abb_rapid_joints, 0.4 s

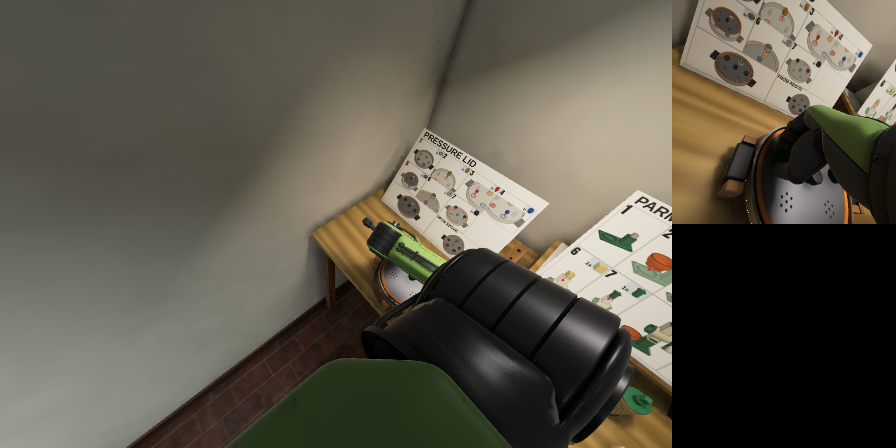R joints -18 35 110 -103 111, 286 -430 81, 1 1 -100, -23 -97 -2, 18, tips 14 30 124, 25 62 125, 6 63 124, -10 42 56. Torso joints 880. Base. Head -37 54. Camera 107 -44 785, 46 -35 -81, -61 -80 0
MoveAbsJ [-17.8,35.3,109.5,-102.7,111.4], vmax, fine, tool0;
g_MoveTo 17.8;
Set_thumb [14.0,30.0,123.9];
Set_index [24.7,62.4,125.1];
Set_middle [5.7,63.3,124.3];
Set_ring [-10.1,42.4,55.8];
Set_torso [879.8];
Set_base [0.0,0.0,0.0];
Set_head [-37.2,54.4];

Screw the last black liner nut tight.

MoveAbsJ [-12.3,32.8,105.0,-111.5,119.9], vmax, fine, tool0;
g_MoveTo 3.2;
Set_thumb [17.2,45.2,119.3];
Set_index [22.2,54.5,122.7];
Set_middle [5.5,57.6,122.6];
Set_ring [-10.1,43.7,55.2];
